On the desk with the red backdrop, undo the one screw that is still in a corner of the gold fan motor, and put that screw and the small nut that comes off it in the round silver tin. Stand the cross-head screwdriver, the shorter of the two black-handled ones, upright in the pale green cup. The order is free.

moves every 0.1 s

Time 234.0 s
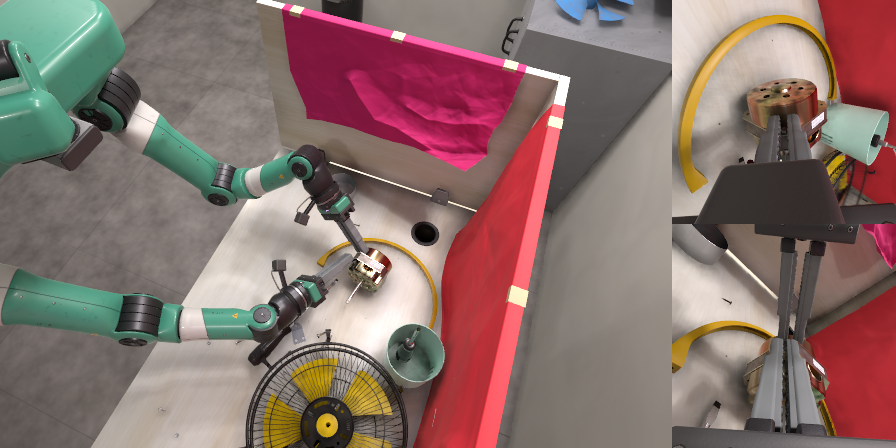C559 R504720358571519568558429460003e401696313 L512722362551570450556429457007e428705399

R509489493
R509498493
R506506494
R501511497
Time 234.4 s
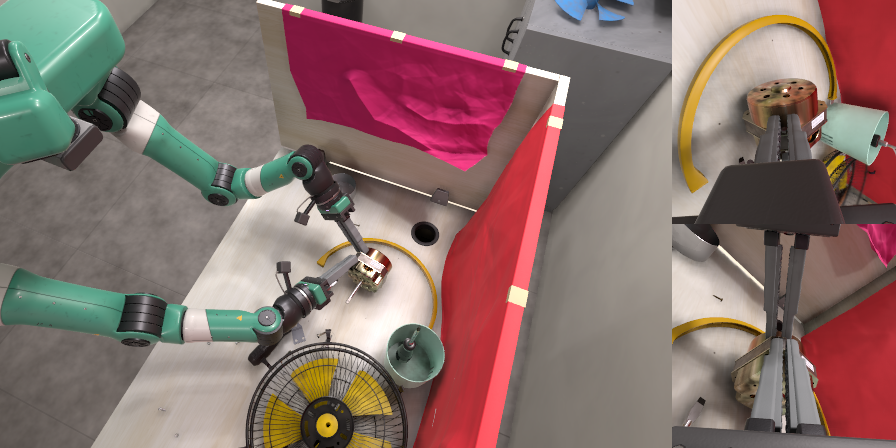C559 R507718356571519568558429460003e404693312 L512722362551570450556429457007e428705399

R496512501
R493515503
R490516504
R490511504
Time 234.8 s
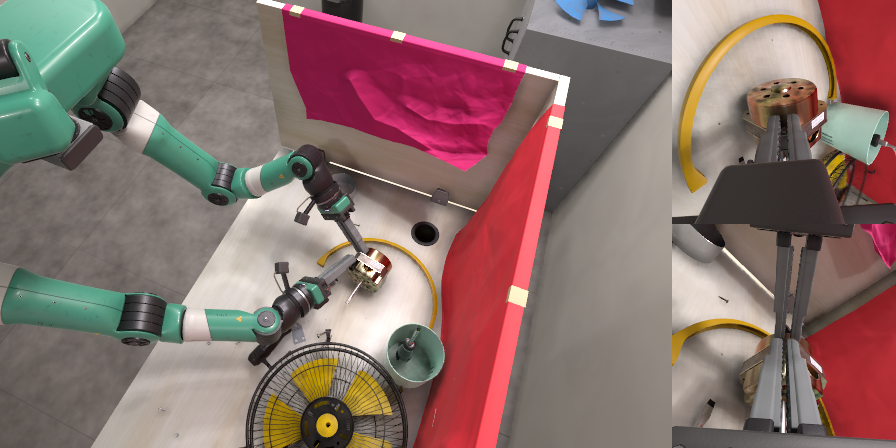C559 R505721358570518569558429460003e403693313 L512722362551570450556429457007e427705399

R492504504
R497494502
R502487499
R507486496
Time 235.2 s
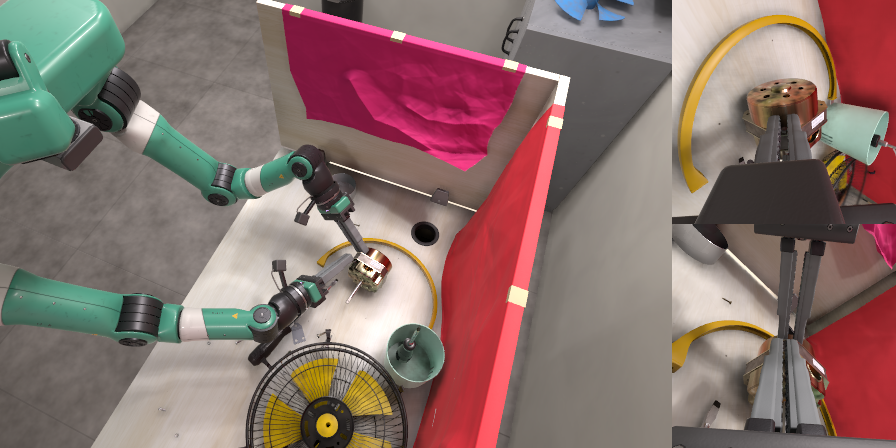C559 R504720358571519568558429460003e401696313 L512722362551570450556429457007e428705399

R509489493
R508498493
R506505494
R501510497
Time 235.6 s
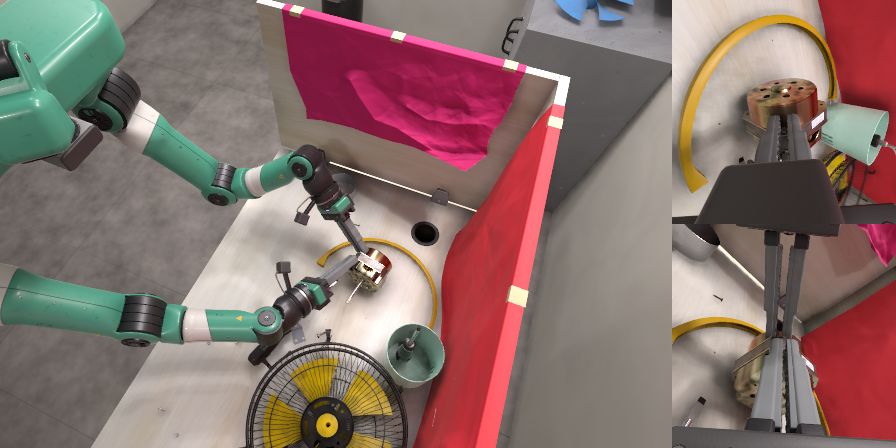C559 R507718356570519568558429460003e403693312 L512722362551570450556429457007e428705399

R496512501
R493515503
R490517505
R490512505
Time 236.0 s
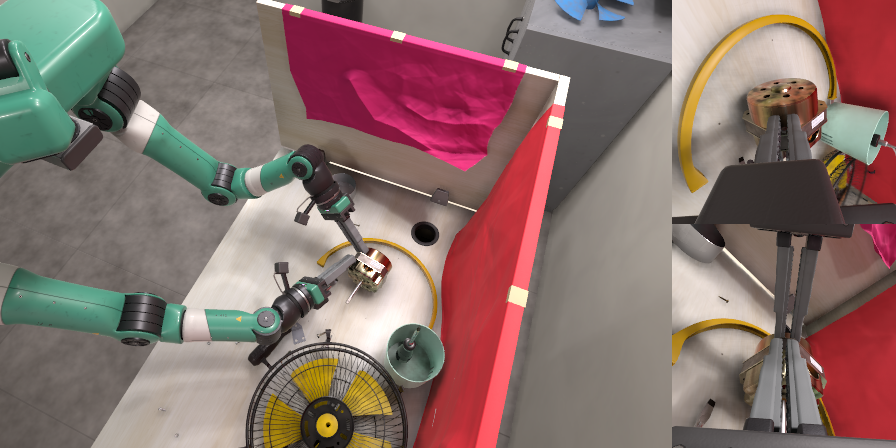C559 R505721358570518569558429459003e403693313 L512722362551570450556429457007e427705399

R492504504
R496494502
R501487499
R507485496
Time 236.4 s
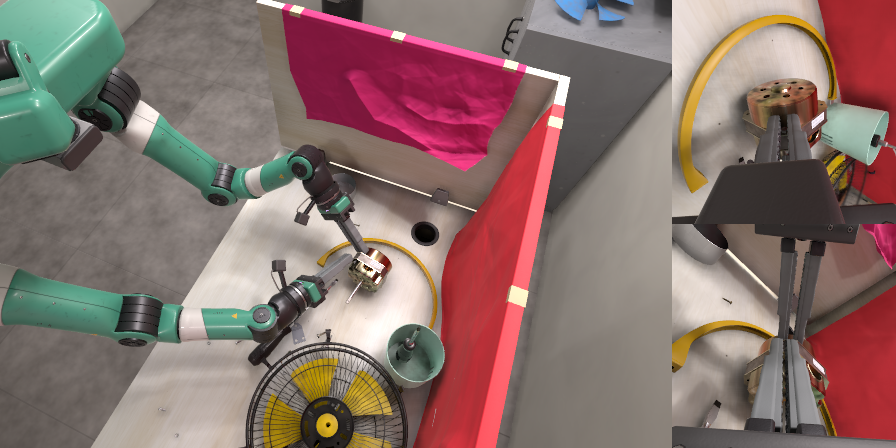C559 R504720358571519568558429460003e401696313 L512722362551570450556429457007e428705399

R509489493
R509498493
R506505494
R501511497
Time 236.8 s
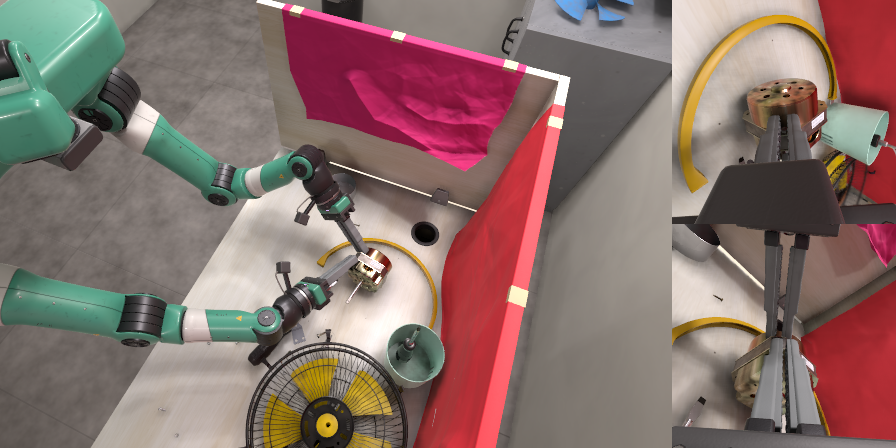C559 R507718356571519568558429460002e403693312 L512722362551570450556429457007e428705399

R496512501
R493515503
R490517505
R490512505
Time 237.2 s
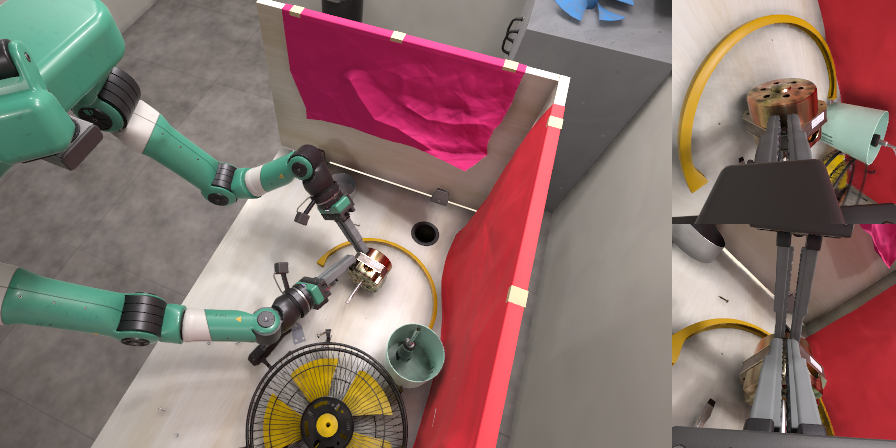C559 R505721358570518569558429459003e403693312 L512722362551570450556429457007e427705399

R492504504
R496494502
R501487499
R507486496
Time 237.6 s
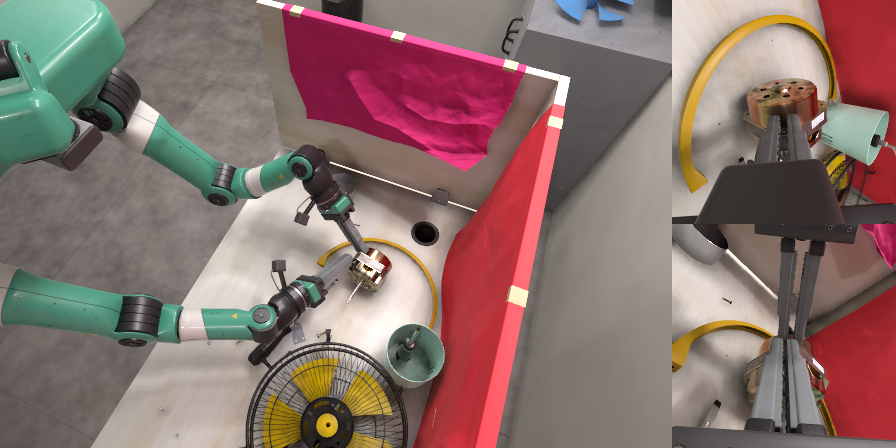C559 R504720358571519568558429460003e400696313 L512722362551570450556429457007e428705399

R509489494
R509498493
R506505494
R501511497
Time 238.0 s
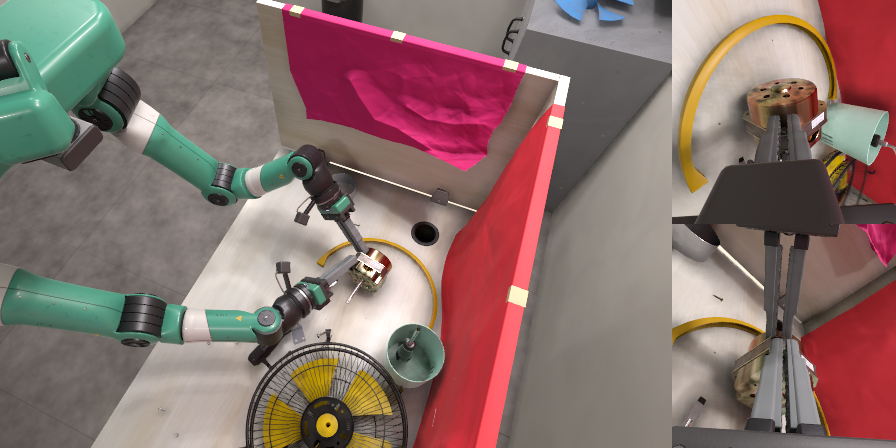C559 R506718356571519568558429460002e403693312 L512722362551570450556429457007e428705399

R496512501
R493515503
R490517505
R489512506
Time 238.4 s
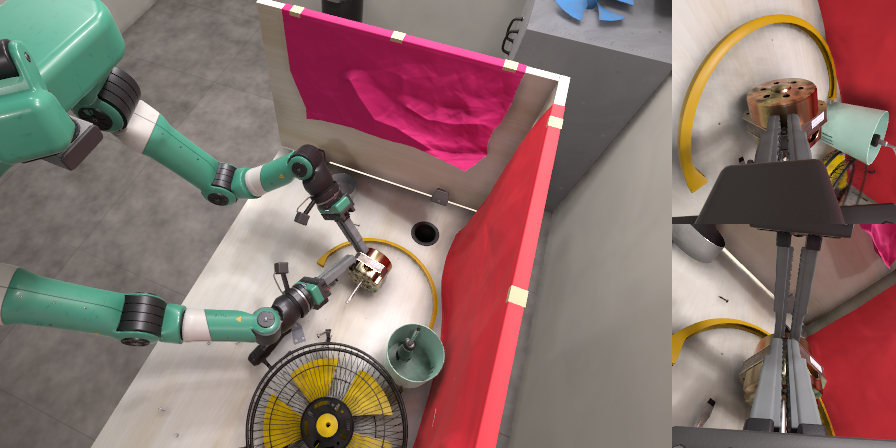C559 R505721358570518569558429459003e403693312 L512722362551570450556429457007e427705399

R488506506
R490501506
hold
hold
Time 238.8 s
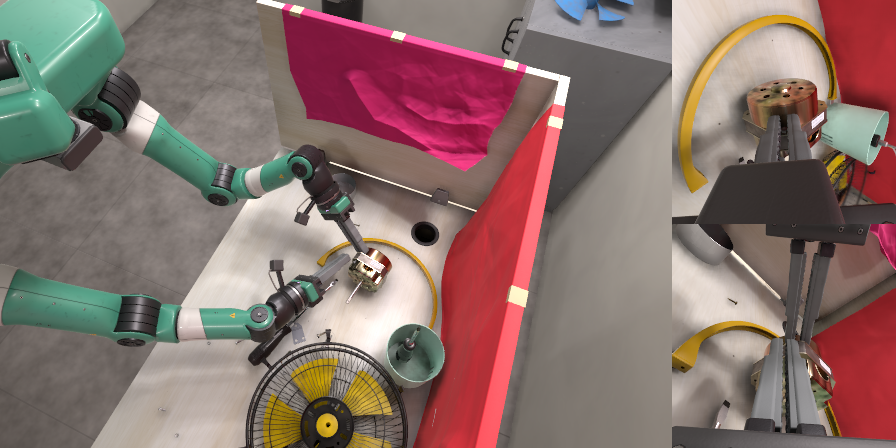C559 R502722359571519568558429460003e399697313 L512722362551570450556429457007e428705399

hold
hold
hold
R504493497
R508487494
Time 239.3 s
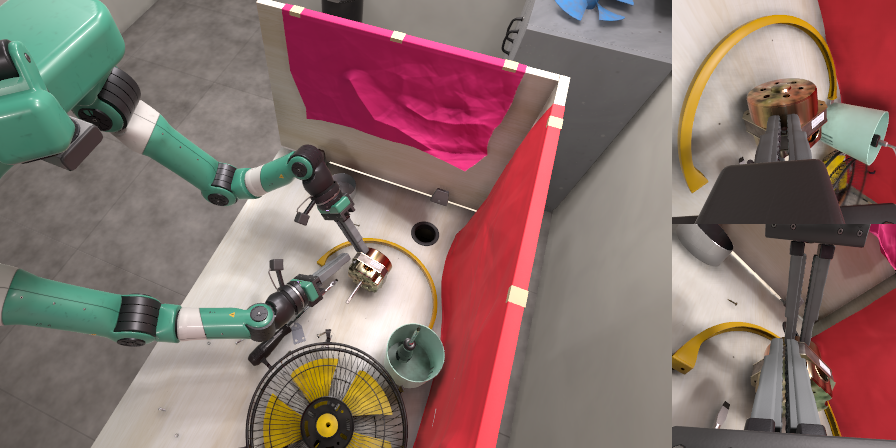C559 R503721359571519568558429460003e399697313 L512722362551570450556429457007e428705399

R512485492
R512489492
R510498492500499500500
R507506493
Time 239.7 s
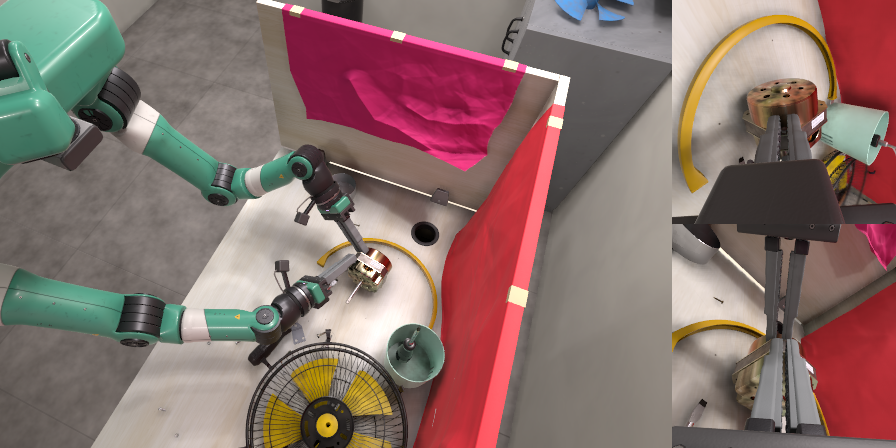C559 R506718356570519568558429460003e402694312 L512722362551570450556429457007e428705399

R501511497
R496512501
R492515503
R490517505
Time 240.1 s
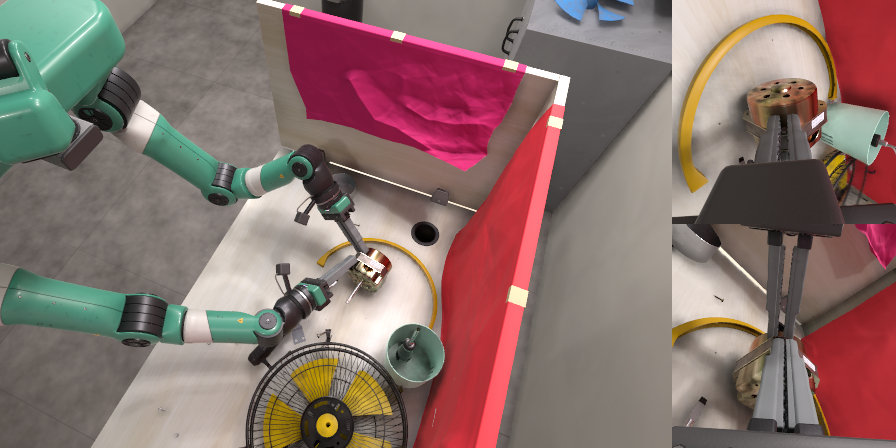C559 R506720357570518569558429460002e404692312 L512722362551570450556429457007e427705399

R489514507
R492504505
R497494502
R501487499
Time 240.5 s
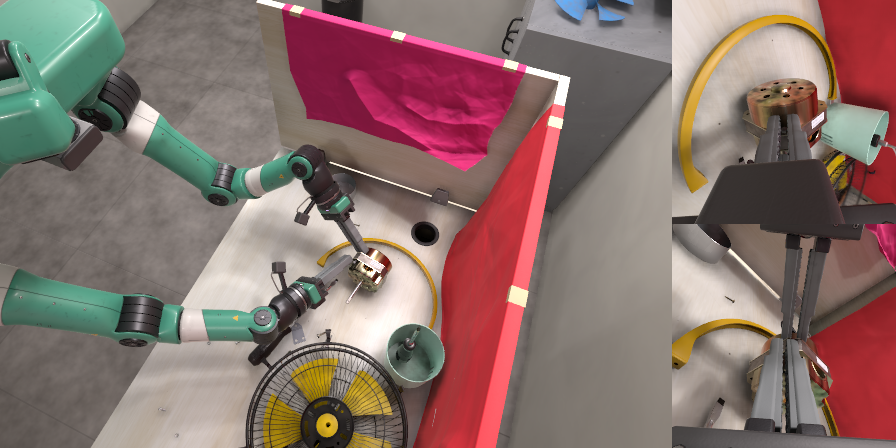C559 R504721358570519569558429460003e401695313 L512722362551570450556429457007e428705399

R507485496
R509489493
R509498493
R506505494
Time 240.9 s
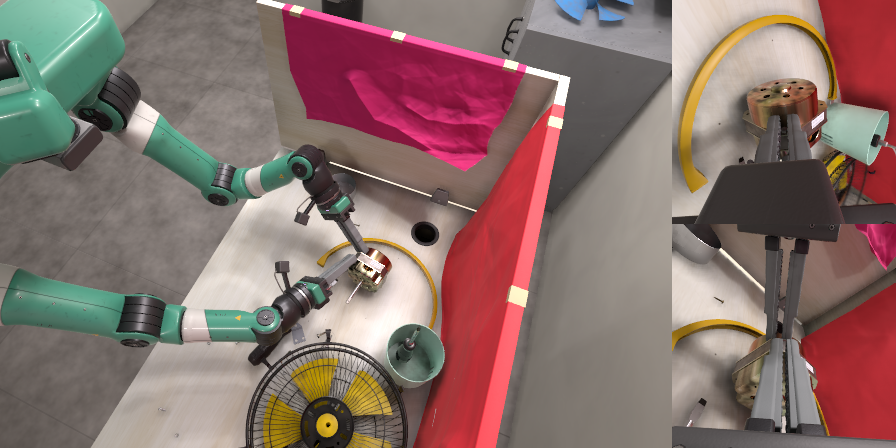C559 R506718356570519569558429460003e403693312 L512722362551570450556429457007e428705399

R501510497
R496512501
R492515503
R490517505
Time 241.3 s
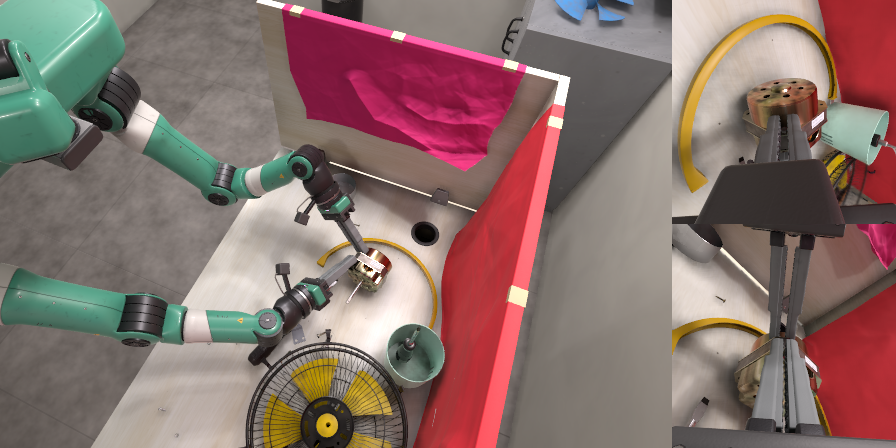C559 R505720357570518569558429460003e404692312 L512722362551570450556429457007e427705399

R490512505
R492504505
R497494502
R501487499
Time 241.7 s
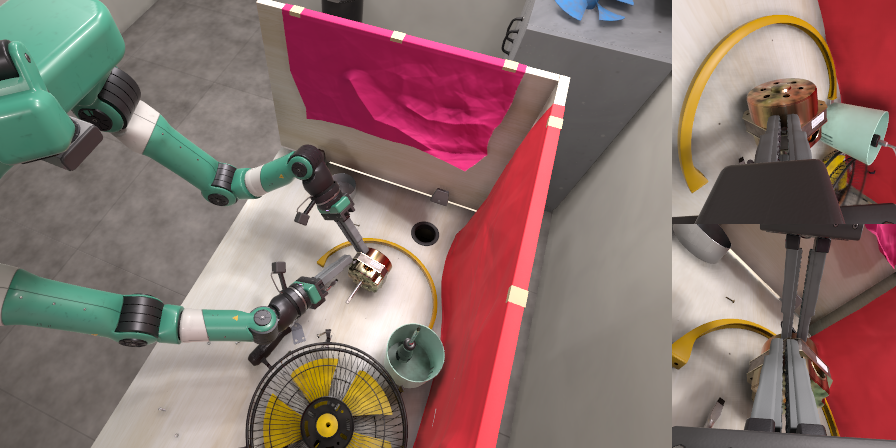C559 R503721358570519569558429460003e401695313 L512722362551570450556429457007e428705399

R507485496
R509489494
R509498493
R506505494
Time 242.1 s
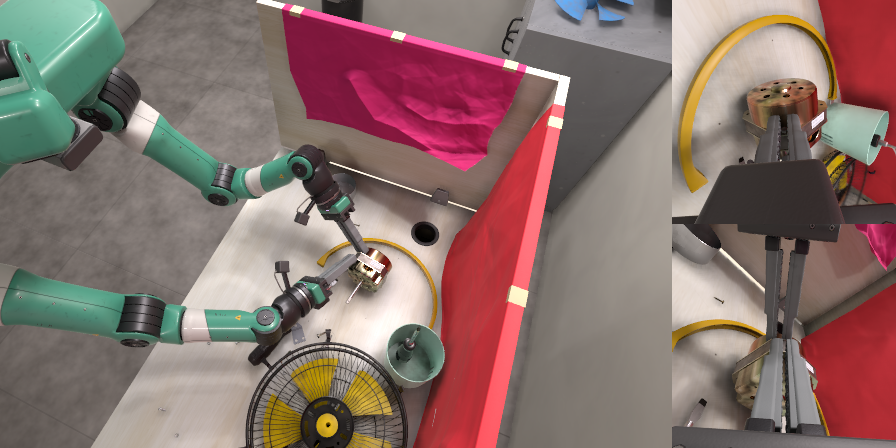C559 R506718356570519569558429460003e403693312 L512722362551570450556429457007e428705399

R501510497
R496512501
R492515503
R490517505
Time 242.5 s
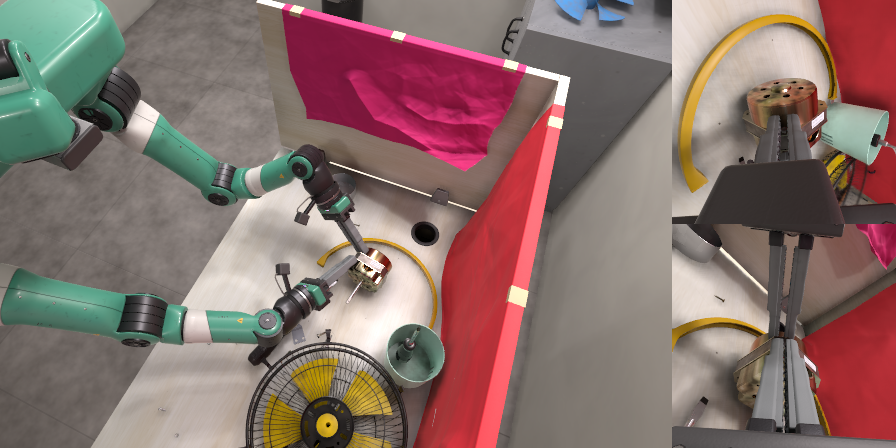C559 R505720357570518569558429460003e404692312 L512722362551570450556429457007e427705399

R489513506
R492504505
R497494502
R501487499
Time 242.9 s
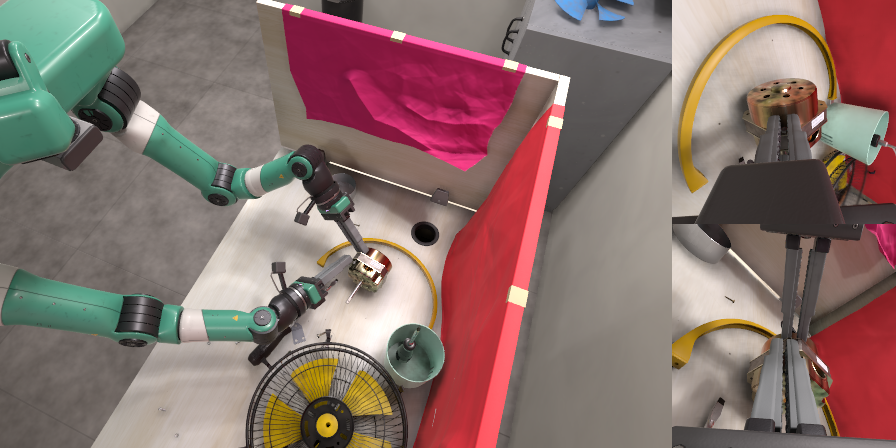C559 R503721358570519569558429460003e401695313 L512722362551570450556429457007e428705399

R507485496
R509489493
R509497493
R507505494
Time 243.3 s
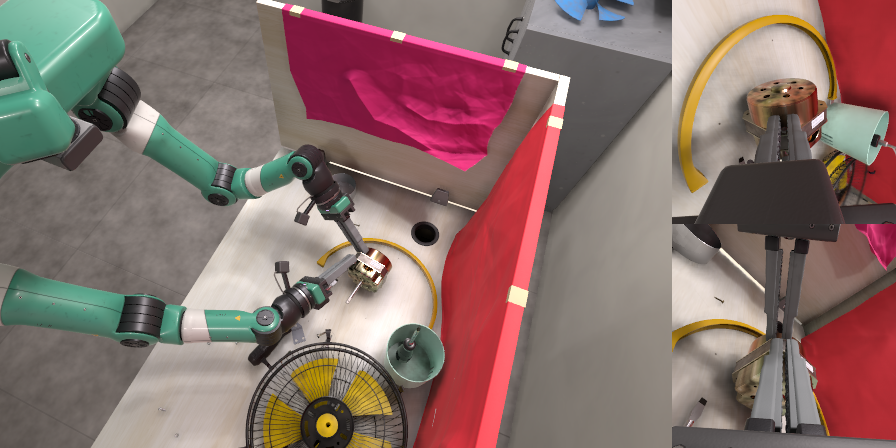C559 R506718356570519569558429460003e403694312 L512722362551570450556429457007e428705399

R501510497
R496512501
R492515503
R490517506
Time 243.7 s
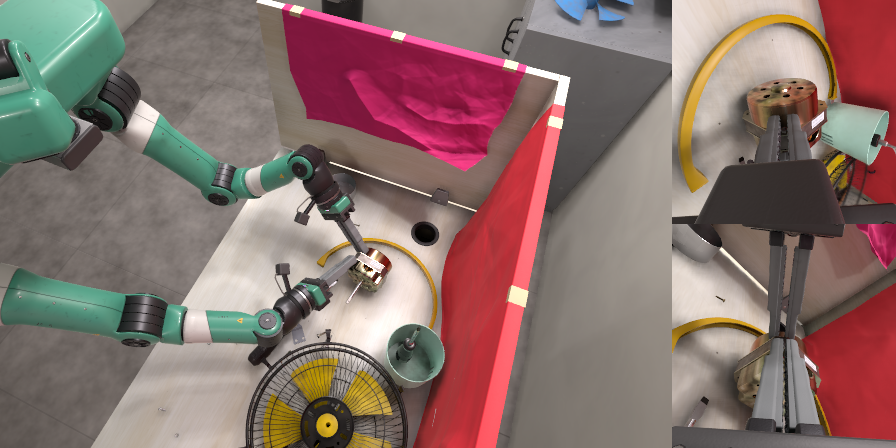C559 R505720357570518569558429460003e404692312 L512722362551570450556429457007e427705399

R489513506
R492504505
R496494502
R501486499
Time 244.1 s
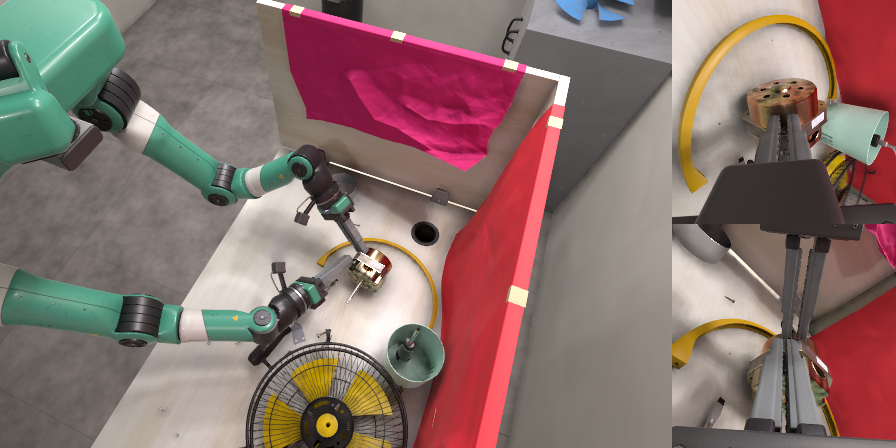C559 R503721358570519569558429460003e401695313 L512722362551570450556429457007e428705399

R507485496
R509489493
R509498493
R507505493
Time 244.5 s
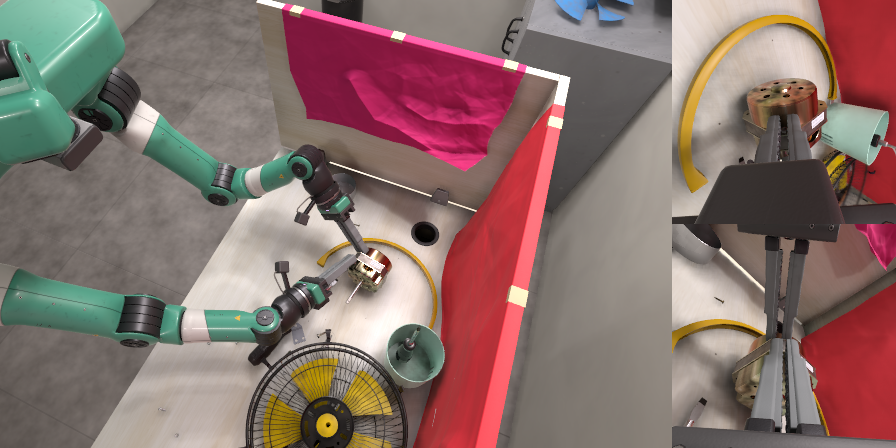C559 R506718356570519569558429460003e403694312 L512722362551570450556429457007e428705399

R501511497
R497512501
R492515504
R489517506
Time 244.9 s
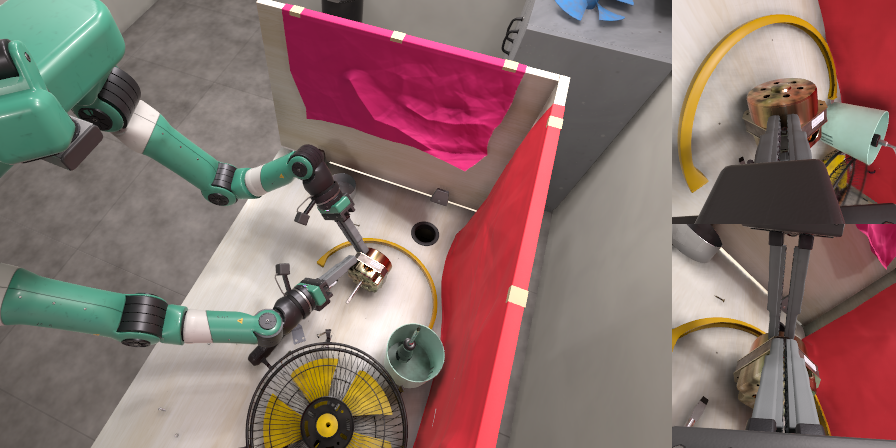C559 R505720357570518569558429460003e404692312 L512722362551570450556429457007e427705399

R488513507
R489505507
R491501506
hold
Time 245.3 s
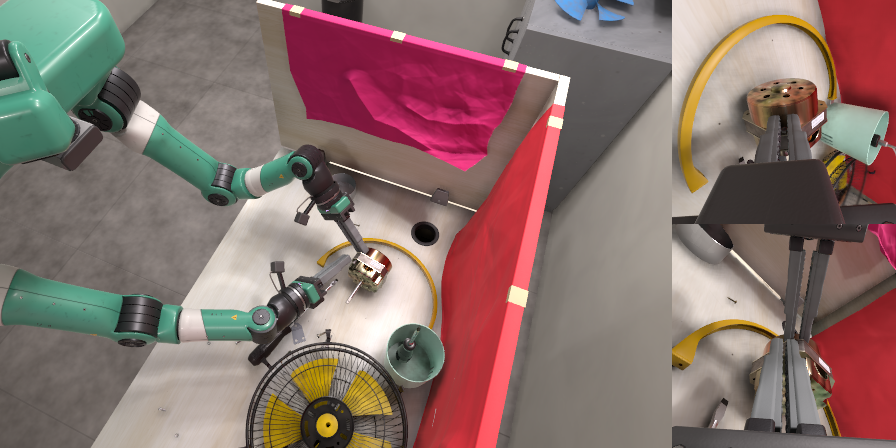C559 R503722358570519569558429460003e400696313 L512722362551570450556429457007e428705399

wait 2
R499500501
hold
R500499500
R504493497
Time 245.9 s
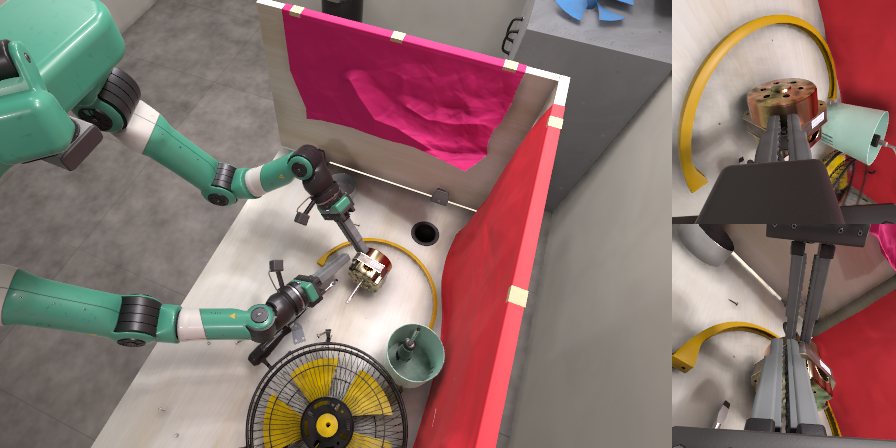C559 R502722359570519569558429460003e399697313 L512722362551570450556429457007e428705399

R508487494
R511486492
R511489492
R509498492
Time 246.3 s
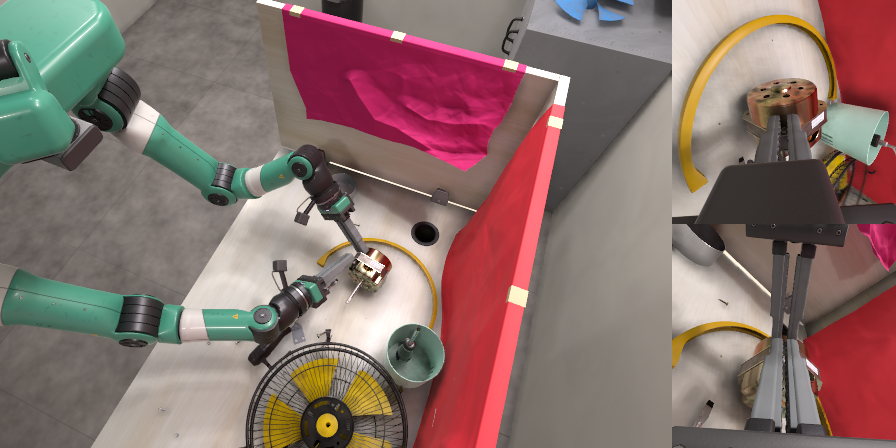C559 R505718357570519569558429460003e402695312 L512722362551570450556429457007e428705399

R507505493
R502511497
R497512501
R492515503
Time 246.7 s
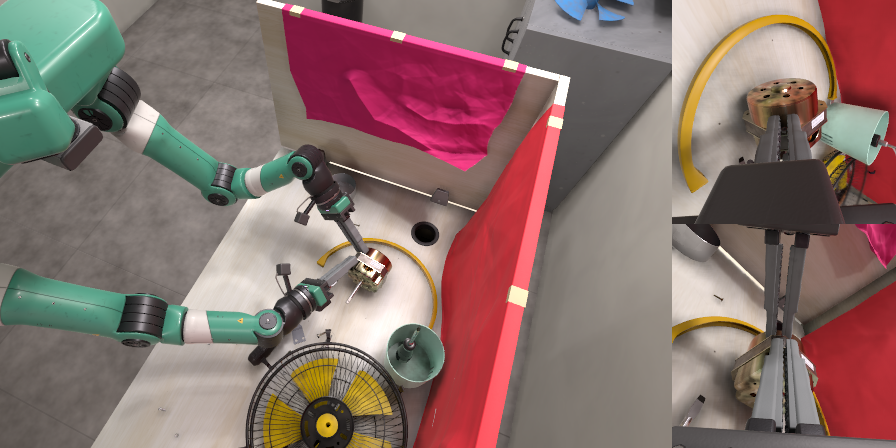C559 R506719356570518569558429460002e404692312 L512722362551570450556429457007e427705399

R490516505
R489512505
R492504505
R496494502
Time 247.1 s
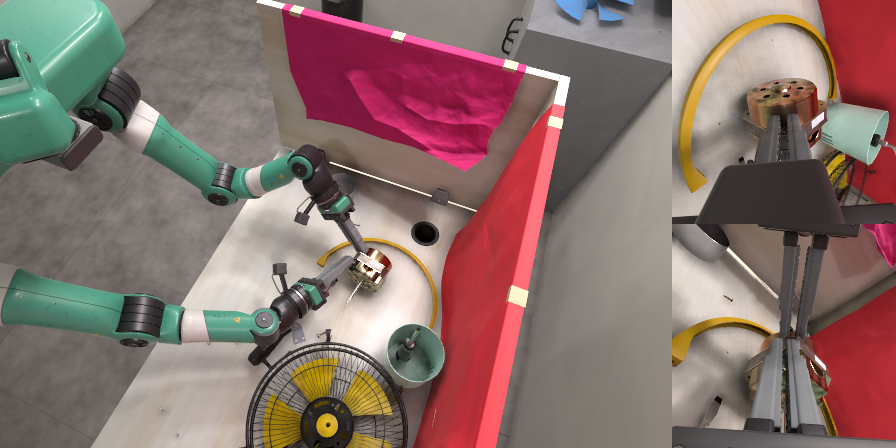C559 R504722357570518569558429460003e401695313 L512722362551570450556429457007e427705399

R502486499
R507486496
R509489494
R509498493
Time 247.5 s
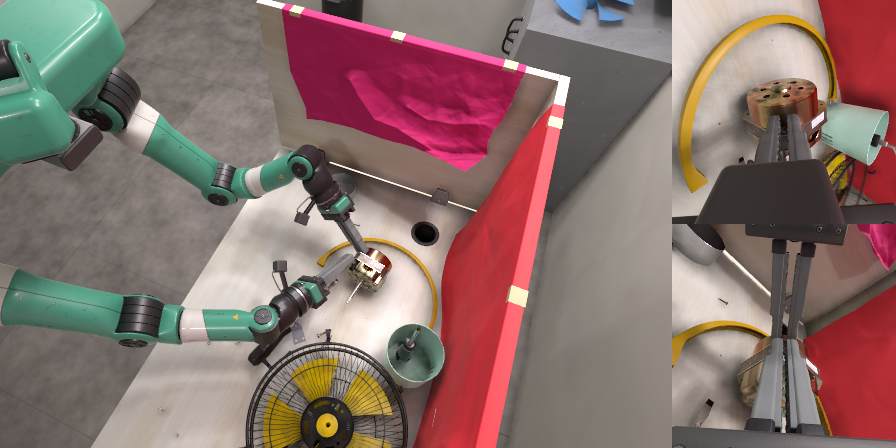C559 R504718357570519569558429460003e402695312 L512722362551570450556429457007e428705399

R506505494
R501511497
R496512501
R493515503
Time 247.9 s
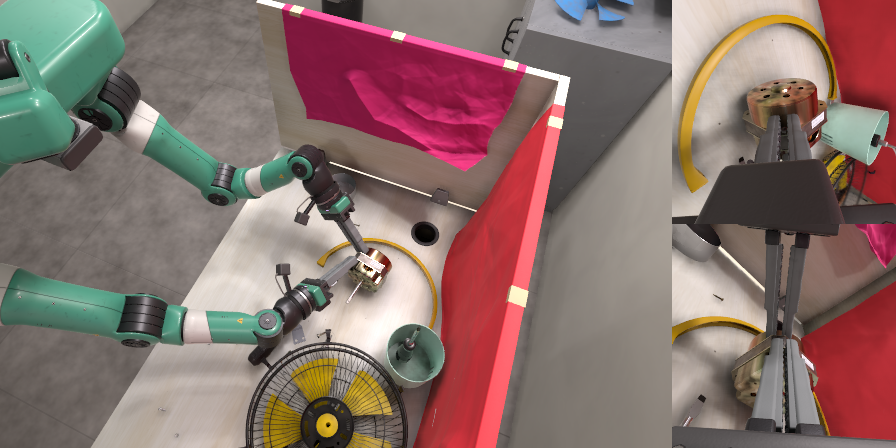C559 R506719356570518569558429460001e404692312 L512722362551570450556429457007e427705399

R490516505
R489512507
R492504505
R496494502
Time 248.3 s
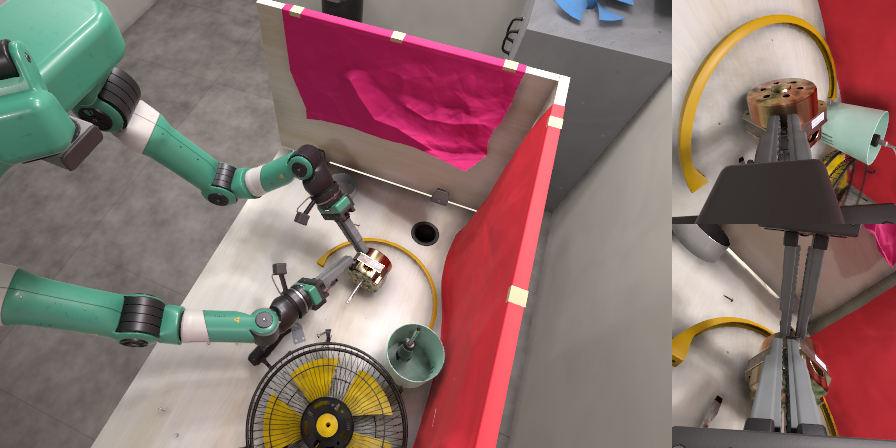C559 R504722357570519569558429460003e401695313 L512722362551570450556429457007e427705399

R502486499
R507485496
R509489494
R509498493
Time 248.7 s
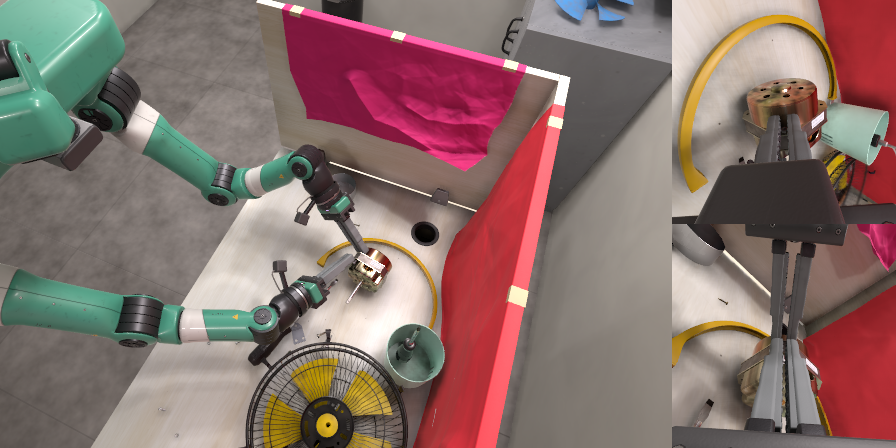C559 R505718357570519569558429460003e402695312 L512722362551570450556429457007e428705399

R507505494
R501511497
R496512501
R492515503
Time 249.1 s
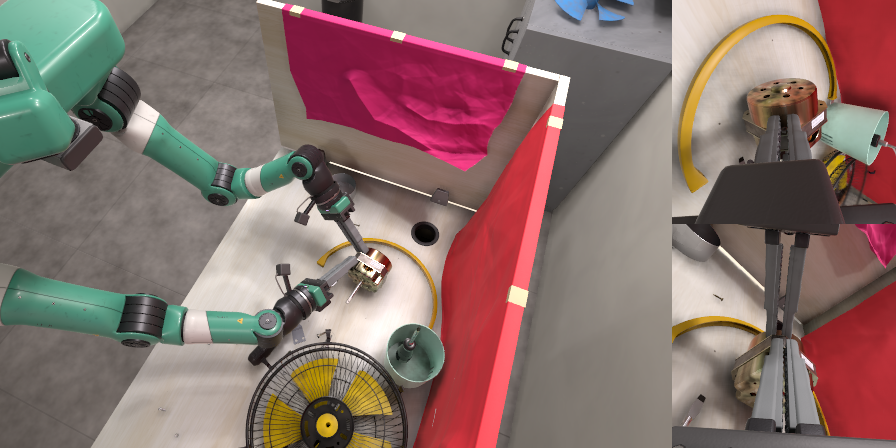C559 R506719356570518569558429460001e404692312 L512722362551570450556429457007e427705399

R490516506
R488512507
R489505507
R491501506
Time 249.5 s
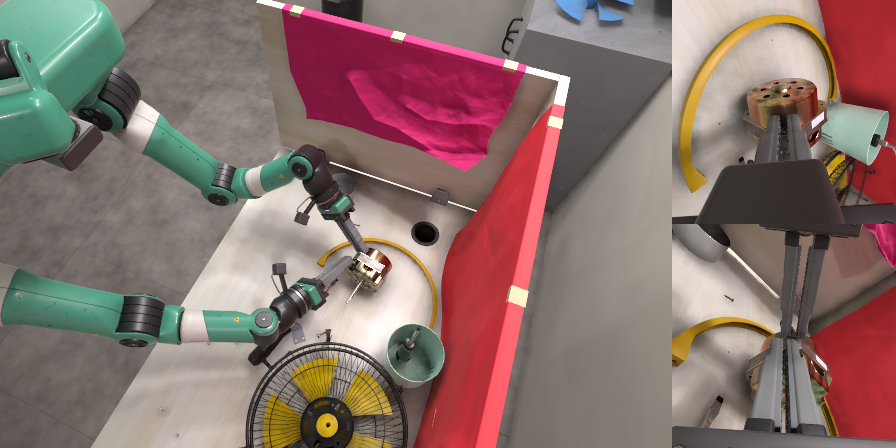C559 R503722358570519569558429460003e401695313 L512722362551570450556429457007e428705399

R494498505
hold
hold
hold
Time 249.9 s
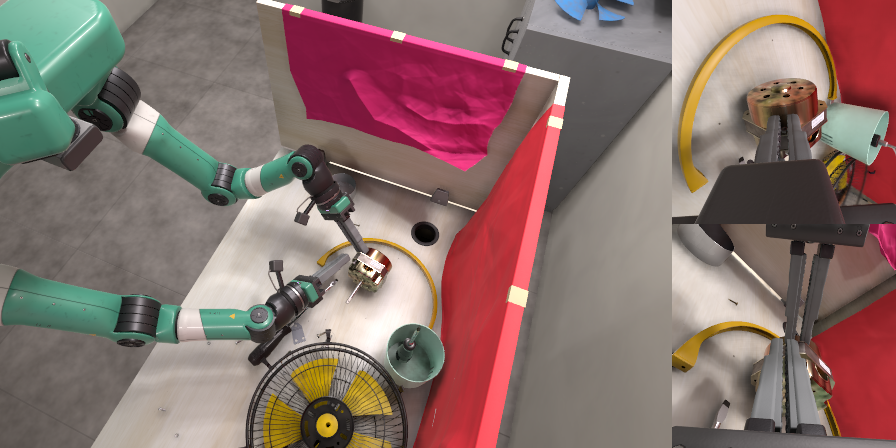C559 R502721359570519569558429460003e399697313 L512722362551570450556429457007e428705399

hold
R504493497
R508487494
R511485492
R512489491
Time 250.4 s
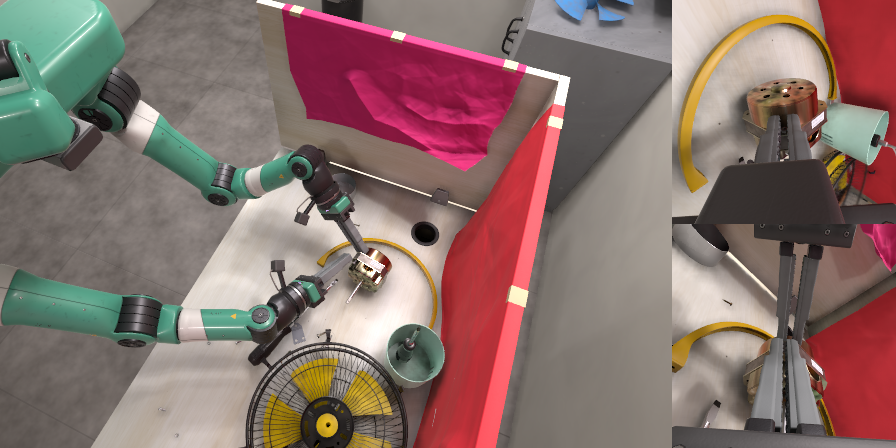C559 R504719358570519569558429460003e401696313 L512722362551570450556429457007e428705399

R510498492
R507506493
R501511497
R496512501
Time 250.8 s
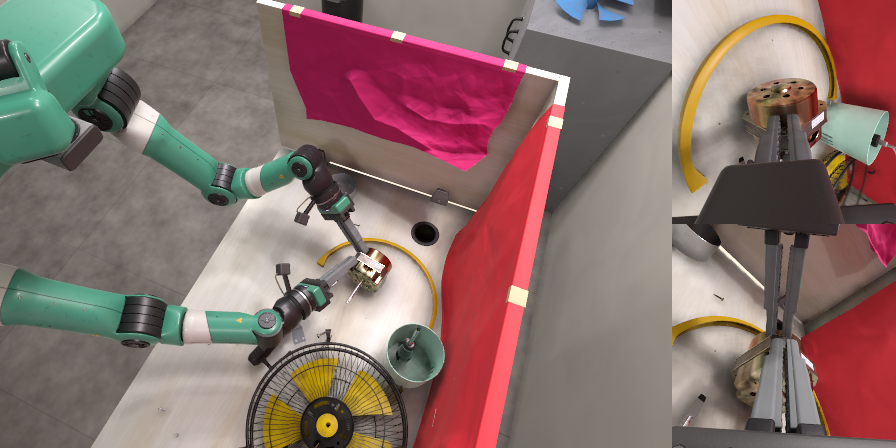C559 R506718356570519569558429460002e404692312 L512722362551570450556429457007e427705399

R492515504
R490517505
R491509506
R493499506
